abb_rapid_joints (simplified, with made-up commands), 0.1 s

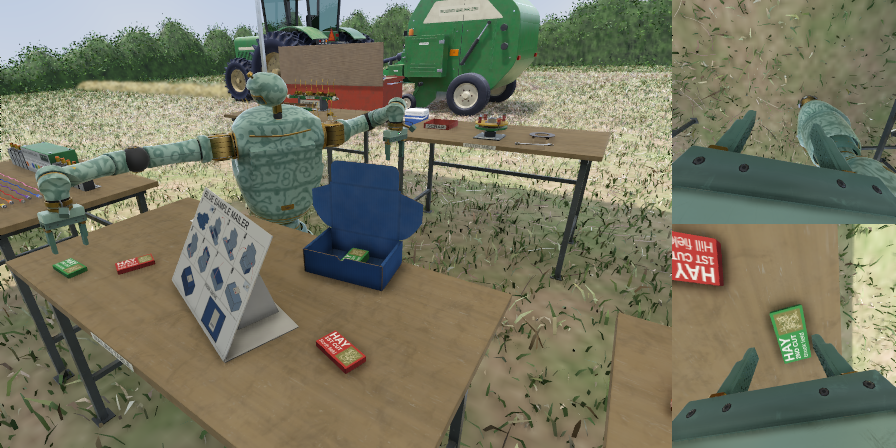R joints 117 81 -99 42 -125 107 -105, 412 -763 87, 4 -7 -100, 54 -84 8, 75. L joints 109 129 -69 133 -128 139 -30, 217 501 164, -1 0 -100, 30 -95 0, 76. Torso joints 178. Base. Camera 1717 -355 623, -85 32 -42, 36 93 -4
T_ROB_R: MoveAbsJ [117.2,81.0,-99.5,42.2,-125.2,106.6,-105.3], v10, fine, tool0;
T_ROB_R: g_MoveTo 75.5;
T_ROB_L: MoveAbsJ [109.0,129.0,-69.1,132.6,-127.8,138.6,-29.9], v10, fine, tool0;
T_ROB_L: g_MoveTo 75.5;
Set_torso [178.4];
Set_base [0.0,0.0,0.0];

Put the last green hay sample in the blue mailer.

T_ROB_R: MoveAbsJ [117.2,80.9,-99.5,42.2,-125.2,106.6,-105.2], v50, fine, tool0;
T_ROB_L: MoveAbsJ [109.0,128.9,-69.2,132.5,-127.9,138.6,-29.9], v200, fine, tool0;
Set_base [-17.4,-19.3,1.7];
